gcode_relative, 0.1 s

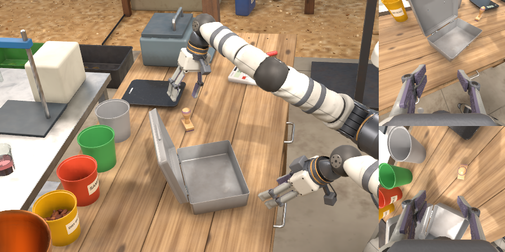R 339 -620 187, 30 -14 -94, -95 8 -32, 70. L 365 -151 147, 28 -65 -71, -92 -39 0, 70. Camera 988 564 1047, -39 -71 -59, -84 53 -8

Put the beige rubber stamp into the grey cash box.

T1 G91 G1 X-8.8 Y-12.3 Z-12.4 A-1.2 B3.4 C0.5 S69.7
